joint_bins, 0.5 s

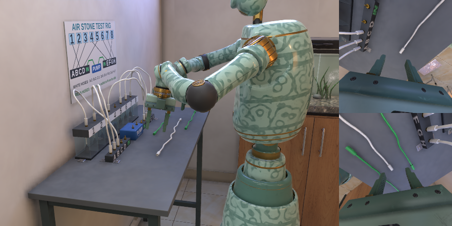R joints 75 29 -82 113 107 -132 60, 437 -129 888, 16 -21 -97, 91 -34 22, 54. L joints 63 57 -63 123 104 -126 30, 433 292 911, 15 18 -97, -94 -28 -19, 54. Torso joints 309. Base. Camera 117 1405 1304, 22 -93 -28, -97 -23 0

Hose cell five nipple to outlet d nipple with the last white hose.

146 109 96 99 175 100 105 125 143 104 83 107 148 77 137 125 128 128 128 128
